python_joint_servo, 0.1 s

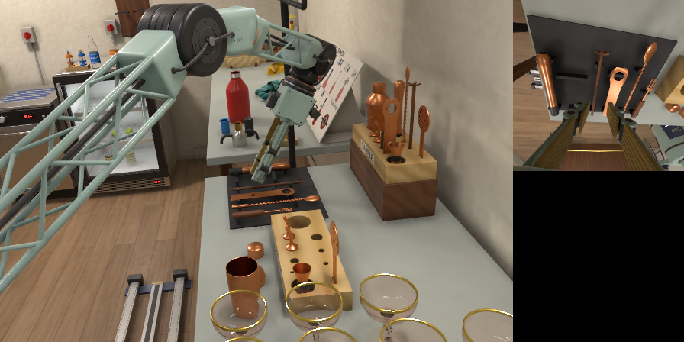R joints -8 61 50 17 95 48, 911 234 78, -45 23 -86, -63 -77 12, 44. Torso joints 32. Camera 123 -583 613, 62 66 -43, 69 -71 -8
arm.servo_j([-0.148, 1.059, 0.864, 0.305, 1.664, 0.830])
arm.gripper.move(0.044)
torso.move(0.032)

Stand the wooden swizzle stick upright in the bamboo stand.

arm.servo_j([-0.149, 1.071, 0.843, 0.320, 1.667, 0.851])
